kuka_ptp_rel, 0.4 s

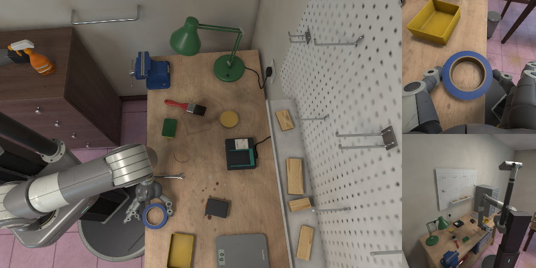R joints -54 68 20 123 -104 75 -99, 298 211 25, 54 -49 -68, -65 -76 3, 110, tips 0 -70 176, 30 121 160, 0 63 178, -30 121 160. Torso joints 971. Camera 537 329 1281, -25 23 -94, 74 67 -4

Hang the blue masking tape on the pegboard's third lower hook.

GRIP(87.7)
SET_thumb({thumb_x 0.0, thumb_y 16.5, thumb_z 0.8})
SET_index({index_x 0.0, index_y -10.1, index_z 8.4})
SET_middle({middle_x 0.0, middle_y -25.8, middle_z -1.2})
SET_ring({ring_x 0.0, ring_y -10.1, ring_z 8.4})
